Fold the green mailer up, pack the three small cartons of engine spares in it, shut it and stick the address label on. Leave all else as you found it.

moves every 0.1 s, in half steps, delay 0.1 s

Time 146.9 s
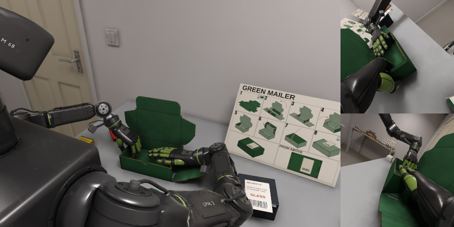C530 R497666425451587504420454538028t550606574i527644597m504653602r483645598l460623585e534620346 L456661444501600500406501535006t515461623i521440625m504439625r488439621l472440609e367609423

R498502492t499500501
R497478490t500499501
R495454491 Ll500500501
R492438493t503499500
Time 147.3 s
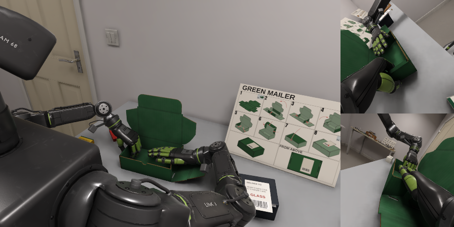C530 R497662424451587501420454539028t550605575i527644597m504653602r483645598l460623585e536619343 L456661444500600500406501535006t515461623i521441625m504440625r488440621l472440609e367609423

R462448494497500499500t505499500
R423468493495500496500t505499500e502494503 Li500505499l500502499
R397484496493500492500e492498514
R384492499492500493500e480502525
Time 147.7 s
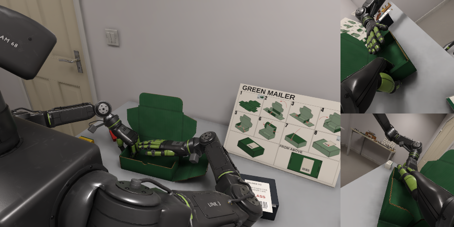C530 R485655423453588499419457540030t555604575i527644597m504653602r483645598l460623585e538617343 L456661444500600500406500535006t515461623i521441625m504440625r488440621l472441609e367609423

R382496498492498493500t502499500
R365498494493494492500
R343506490490488487500t501500500
R519502501499496498500t499501500r506505496 L509498495501500506500
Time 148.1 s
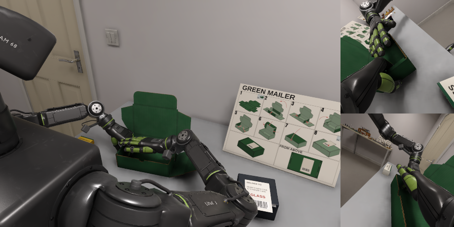C530 R466651425453588502423458548030t557603575i527644597m504653602r472644597l460623585e536619344 L451661447509600498406509533005t516460623i521440625m504440625r488440621l472441609e362610422

R590512500r513497506
Rt501500500r507495507 Li500506498
Rt499500500r503499501l500499501
Rt499500500r500501498
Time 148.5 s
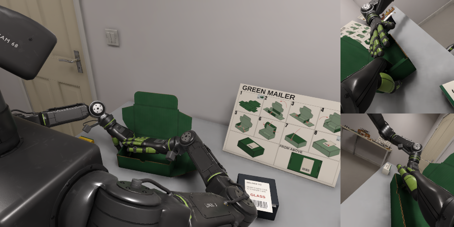C530 R472653425453588501423458547030t557603574i527644597m504653602r483644598l460623585e535619344 L453661447506600499406506534006t516461623i521441625m504440624r488440621l472442609e363610422

R504498482r499501499e511488496
R514496460498496497500t500501500e526490476
R505500449496490493500r500502497
R476512449492480486500r500502497
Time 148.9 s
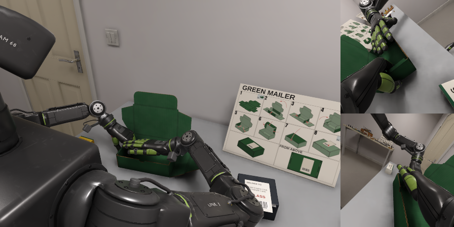C530 R473653418456590498419461545030t556604574i527644597m504653602r482645598l460623585e539618340 L452661447504600499406504534006t516461623i521441625m504440624r488440621l472442609e363609422

R445516467493476483500t499500500
R423512486495482487500t499500500r500502498
R418508505496490493500r500501498
R419504516r500502498
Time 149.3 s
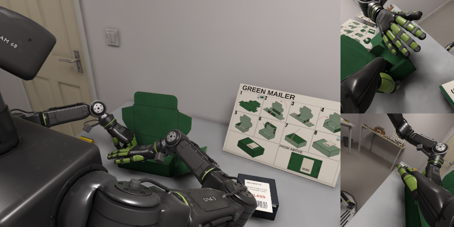C530 R459656414465593488411471535030t555604574i527644597m504653602r482645598l460623585e533618348 L452661447504600499406504534006t516461623i521441625m504440624r488440621l472442609e363609422

R421500522e453500547
R420498525r500499500e451496547
R437508522r500499501
R464526518
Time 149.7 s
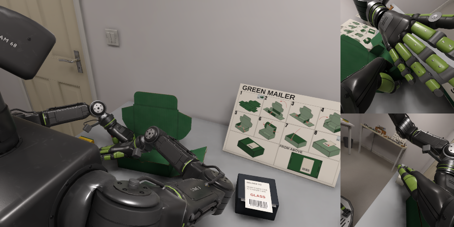C530 R443657420465593488411471535030t555604574i527644597m504653602r482645598l460623585e523618357 L452661447504600499406504534006t516461623i521441625m504440624r488440621l472442609e363609422

R488528511
R498512504
hold
hold
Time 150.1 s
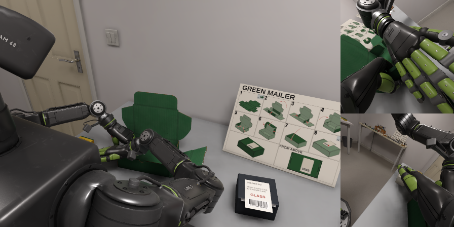C530 R441661422465593488411471535030t555604574i527644597m504653602r482645597l460623585e520620358 L452661447504600499406504534006t516461623i521441625m504440624r488440621l472442609e363609422

hold
R502504499501500502500
R501516502502500503500
R498522501502502503500
R499520498
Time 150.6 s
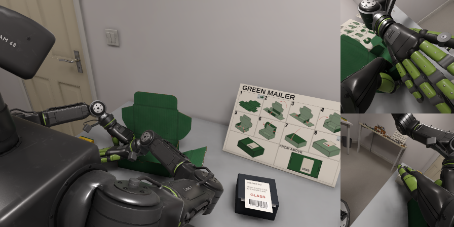C530 R441664422464592489411469535030t555604574i527644597m504653602r482645597l460623585e518621358 L452661447504600499406504534006t516461623i521441625m504440624r488440621l472442609e363609422

R501518497501500502500
R502522496498500501500
R502526496
R502530495
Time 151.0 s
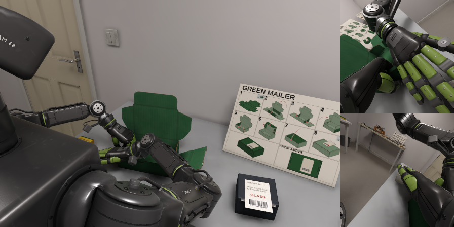C530 R440665423463593493412467534030t555604574i527644597m504653602r482645597l460623585e518622357 L452661447504600499406504534006t515461623i521441625m504440624r488440621l472442609e363609422

R502530492
R502532492
R502534492
hold
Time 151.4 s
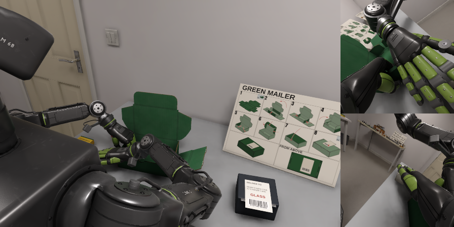C530 R440665424463593495412467533030t555604574i527644597m504653602r482645597l460623585e518623357 L452661447504600499406504534006t515461623i521441625m504440624r488440621l472442609e363609422

R503534489
R503536489
hold
R503536489
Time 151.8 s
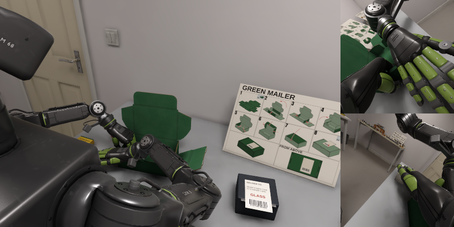C530 R440665424464593496412467533030t555604574i527644597m504653602r482645597l460623585e518623357 L452661447504600499406504534006t515461623i521441625m504440624r488440621l472442609e363609422

hold
hold
R503538489
hold
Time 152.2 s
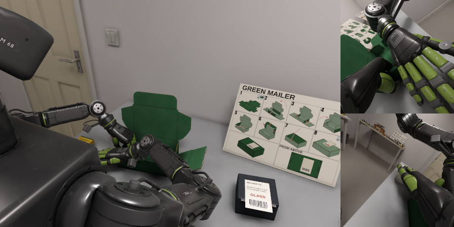C530 R440666424464593497412467533030t555604574i527644597m504653602r482645597l460623585e518623357 L452661447504600499406504534006t515461623i521441625m504440624r488440621l472442609e363609422

hold
L502500499t501494498
Lt501496499i500504499
L502502499t501497499i500503499m500499500r500499500
Lt500498500
Li500502500
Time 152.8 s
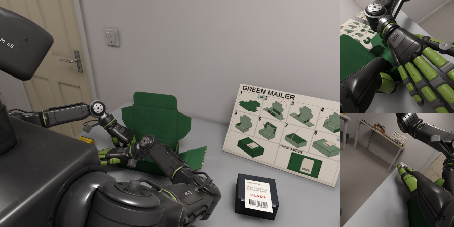C530 R440666424464593497412467533030t555604574i527644597m504653602r482645597l460623585e518623357 L452661447504600499406504534007t515462623i521442625m504440624r488440621l472442609e364609422

L502502499t500498500i500501500
Lr500499500
Lt501498499
Lt501499500
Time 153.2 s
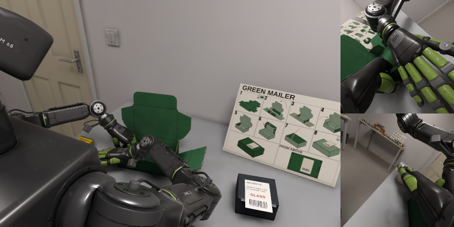C530 R440666424464593497412467533030t555604574i527644597m504653602r482645597l460623585e518623357 L452661447504600499406504534008t515464624i521442625m504439624r488439621l472442609e364609422

Lt500499500
Lt500501500i500499500m500499500l500499500
Lt500503500i500496500m500496500r500497500l500496500
Lt500505500i500494500m500494500r500495500l500494500
Lt500515500i500484500m500489500r500489500l498486500
Lt500512500i500483500m500492500l499487500
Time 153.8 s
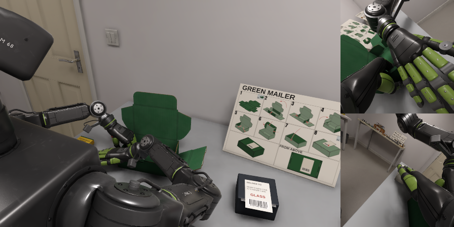C530 R440666424464593497412467533030t555604574i527644597m504653602r482645597l460623585e518623357 L452661446504600499406504534015t515468624i521439624m504435624r488435621l472437609e364609422

Li500483501m500495501l500490500
Li500489500
Ll501499500
Li500499500
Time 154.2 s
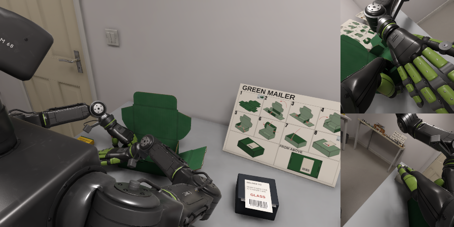C530 R440666424464593497412467533030t555604574i527644597m504653602r482645597l460623585e518623357 L452661446504600499406504534038t515478624i521422625m504429625r488427621l472426609e364609422

Li500506500m500499500
L500500500i500507501m499498501
L500498500i500506500
L501496502
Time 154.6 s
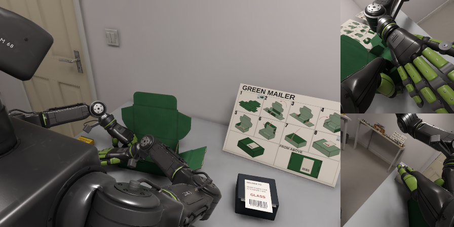C530 R440666424464593497412467533030t555604574i527644597m504653602r482645597l460623585e518623357 L452661446504600499406504534037t515479624i521425625m504428625r488427621l472425609e364609422

L500482504501498502500i500502500
L503464505
R503536489 L505444509500496504500m501501499
L505434509500494504500
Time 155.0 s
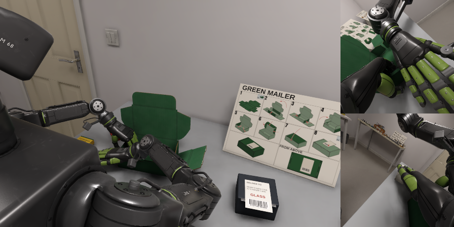C530 R440666424464593497411467533030t555604574i527644597m504653602r482645597l460623585e518623357 L452656447503600500406503533036t515479624i521428625m503427626r488427621l472425609e364606424

Rl500501499 L500432512500494504500
L493440511500496504500
L479466512499496503500
L470494512
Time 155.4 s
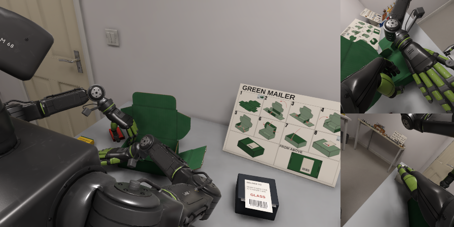C530 R440666424464593497412467533030t555604574i527644597m504653602r482645597l460623585e518623357 L452644449500600500404500529035t515479624i521428625m504428625r488427621l472425609e364602425

L477512508
L490516503
L498512501
hold
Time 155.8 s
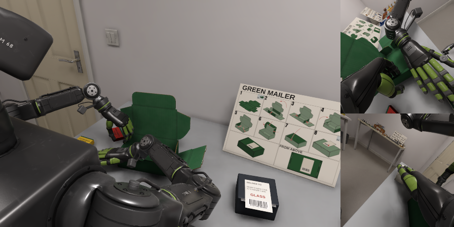C530 R440666424464593497412467533030t555604574i527644597m504653602r482645597l460624584e518623357 L447645451500600500404500528035t515479624i521428625m504428625r488427621l472425609e360602424

Rl500499500
hold
Rl500499501
Rl500501500 Lm499499501
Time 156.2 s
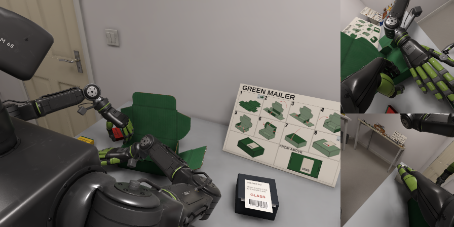C530 R440666424464593497412467533030t555604574i527644597m504653602r482645597l460622585e518623357 L447645451500600500404500528035t515479624i521428625m504428625r488427621l472425609e360602424

hold
Rl500499501
R504520486 L500492500t500501500i500499500m500498501r500499501l500499500
R505488484l500498502 L500480496m500497500
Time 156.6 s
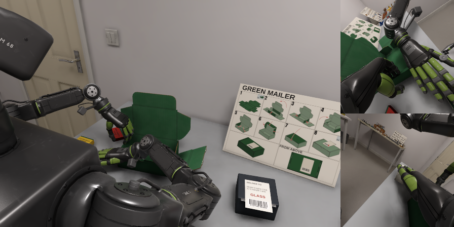C530 R440666424464593497412467533030t555604574i527644597m504653602r482645597l460623585e518623357 L448645450500600500404500528035t515479624i521428625m504428625r488427621l472425609e360602424

R519464480l500500499 L499476494m500499500
R543446475l500501499 L499484494
R575448469 L501492493
R601464463e568480457
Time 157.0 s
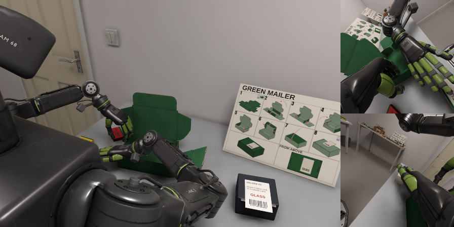C530 R447658420463593491412468535030t555604574i527644597m504653602r482645597l460622585e527620353 L447642450500600500404500528038t515479624i521427625m504426626r488426622l472425609e359601425

R614474463e567480448
R616476466e559480446
R617472475501502502500e552478450 L513500495
R616462489506504503500 L539504487
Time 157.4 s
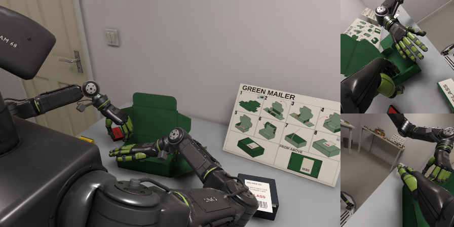C530 R468653413463592490412468535030t555604574i527644597m504653602r482645597l460623585e538616343 L447641450500600500404500528038t515479624i521427625m504426626r488426622l472425609e360601425

R614452507509508504500 L544522484e533506509
R610446520510512506500 L525552491e521518500
R605442528513512506500 L505572497e508530491
R604440529515512505500 L498580497
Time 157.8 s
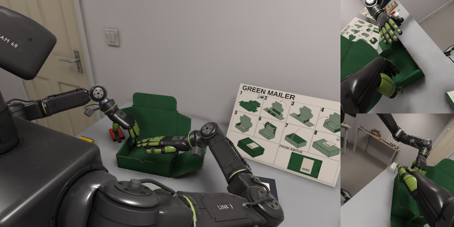C530 R496641415458591501416461539030t555604574i527644597m504653602r482645597l460623585e547610334 L454650448499600499404500528038t515479624i521427625m504426626r488426622l472425609e365605425

R601442528513512506500 L496560498
R604440529514512508500 L499528498
R579454522512510505500
R537478509
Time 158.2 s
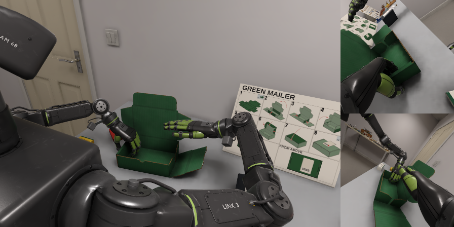C530 R516630421454588513422453541030t555604574i527644597m504653602r482645597l460623585e549606335 L454660448500600500404500528038t515479624i521427625m504426626r488426622l472425609e365608423

hold
hold
R497498499500500500500
R497498499
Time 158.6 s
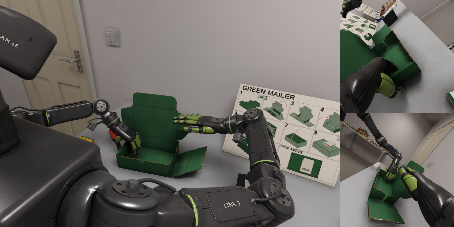C530 R521627423454587516423452542030t555604574i527644597m504653602r482645597l460623585e549605335 L454660448500600500404500528038t515479624i521427625m504426626r488426622l472425609e365608423

L499502498
L499506498
L499510498
L499512498
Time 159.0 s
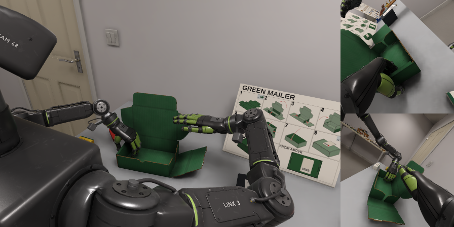C530 R521627423454587516423452542030t555604574i527644597m504653602r482645597l460623585e549605336 L454661448500600500404500528038t515479624i521427625m504426626r488426622l472425609e365609423

L496516498
L496518498i500499500
L495520498
Li500497501m501498501
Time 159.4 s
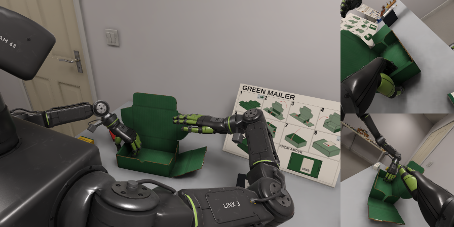C530 R521627423454587516423452542030t555604574i527644597m504653602r482645597l460623585e549605336 L455661448501600500404501528036t515479624i521429625m504428625r488426622l472425609e366609423

Lm501497501
hold
Li500496501m500496501
Rt503498501i500498502m500500501 Li500495501
Rt519481512i498490511m500494507r500498502 Li500495502m500496502
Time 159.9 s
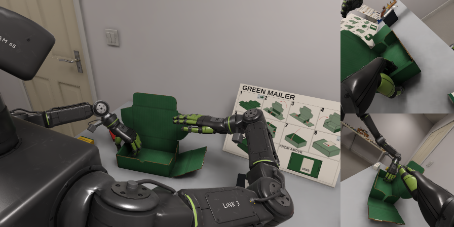C530 R521627423454587516423452542030t555604574i527644597m504653602r482645597l460623585e549605336 L455661448502600499404502528036t515479624i521429625m504428624r488426622l472425609e366609423

Rt522452530i496478519m500478516r502489511l502497504
Rt501424544i495470522m500467520r503478518l505493508 Li500495502m499496502
Rt457409540i496472517m500461515r504472519l509487513 Li500494501m499495501
Rt445427522m500473508l509485513
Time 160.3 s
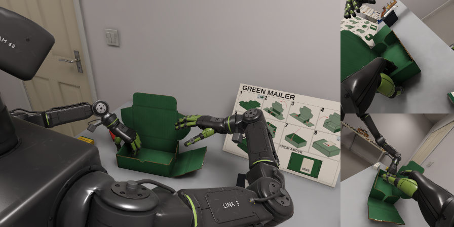C530 R521627423454587516423452542070t564533618i522614620m504621622r485625614l465616593e549605336 L455661448502600499404502528037t515479624i521428625m504427625r488426622l472425609e366609423

Rt457456505r502484507 Li499494501
Rt480480497i500497501r501490503l503493505 Li499493501
hold
Rt493497499l501499501 L496522498
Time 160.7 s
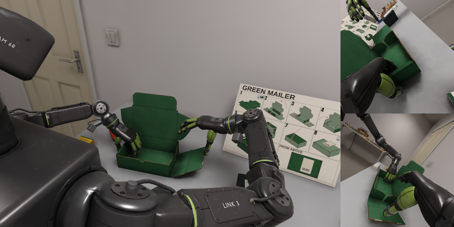C530 R521627423454587516423452542096t521490624i521606624m504607625r487609621l471605602e549605336 L455661448502600499404502528037t515479624i521428625m504426625r488426622l472425609e366609423

L496524498m500497502
hold
Li499492501
R502500499t500507501i500490501m500493500r500492500l501495503 Li499492502
R508504498t500512501i500483501m500488500r500487500l501491505 Li499491502m501496502
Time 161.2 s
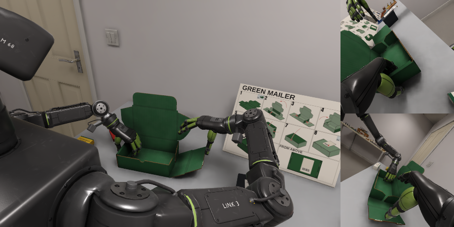C530 R521627423454587516423452542096t515488623i521606624m504606625r487607621l472604602e549605336 L455661448502600499404503528037t515479624i521428625m504427625r488426622l472425609e366610423

R514506497501502502500t500514501i500485501m500488500r500487500
R517508497504502502500t499513500i500487500m500488500r500487500l500491504 Li499490501
R517508497504502502500t500513500i500487500m500488500r500487500l500491503
R516508496t500513500i500488500m500488500r500487500l500491502
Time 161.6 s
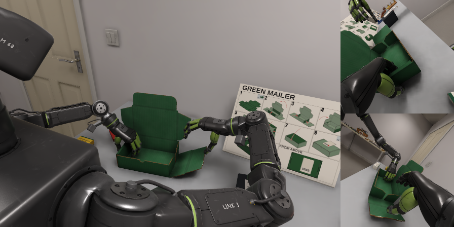C530 R523628422453587518424451542074t515502624i521588625m504593625r487592621l472595607e549605335 L455661448503600499404503528037t515479624i521428626m504426625r488426622l472425609e366609423

R516508496503502501500t500513500i500495500m500488500r500488500l500487501 Li499489501
R514508497t500505500i500495500m500489500r500495500l500489500
R514508497504500502500t500502500m500495500r500495500l500496500
R514508497504500502500t500502500m500496500l500497500 Li500490501m499497502
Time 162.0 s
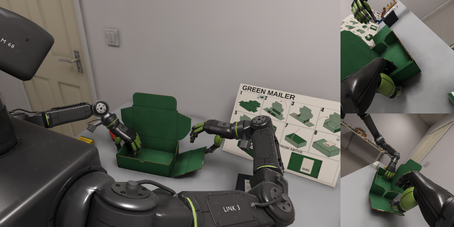C530 R527630421453586520425449542045t515516624i521577625m504577625r487578621l472578609e549606334 L455661448503600499404503528037t515479624i521427625m505426625r488426622l472425609e366610423

R517508497503502501500t500499500i501500500m499500500e504496495
R517506497503502501500t500509499i500496500m500497500
R516508496503502501500t500501500i500499500m500499500
R514508497504502502500t500510498i499495499m500497499 Li500489500
